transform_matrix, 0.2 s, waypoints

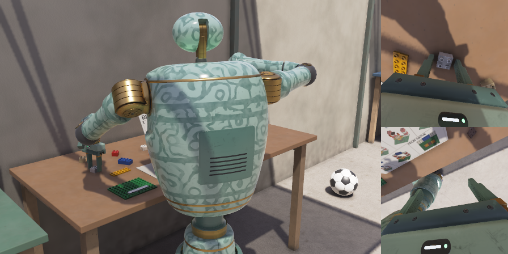R 419 -296 273, -1 1 -100, 19 -98 -1, 110. L 589 328 19, -1 1 -100, 81 58 0, 50. Base. Camera -1140 453 692, 91 -31 -28, -33 -95 -1
right matrix: 0.981 0.194 -0.006 0.419 0.194 -0.981 0.008 -0.296 -0.005 -0.009 -1.000 0.273; gripper: 0.110
left matrix: -0.579 0.815 -0.005 0.589 0.815 0.579 0.006 0.328 0.008 -0.001 -1.000 0.019; gripper: 0.050
base: 0.000 0.000 0.000

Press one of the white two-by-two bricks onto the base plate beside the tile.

stay
